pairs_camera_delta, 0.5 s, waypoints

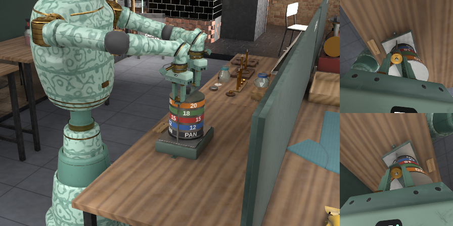R 38 -65 1719, -1 92 40, -77 -26 58, 29. L 117 -143 1895, -2 92 40, 54 35 -77, 29. Base. Camera 888, 2 -92 -39

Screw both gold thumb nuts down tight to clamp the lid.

R: position x=+0 y=-1 z=+1 rotation rx=+0.1 ry=+59.1 rz=+26.0 grip=-29 | L: position x=+3 y=+1 z=+0 rotation rx=-1.1 ry=+59.2 rz=+26.0 grip=-29 | base forward=+0 left=+0 turn_left=+0.0
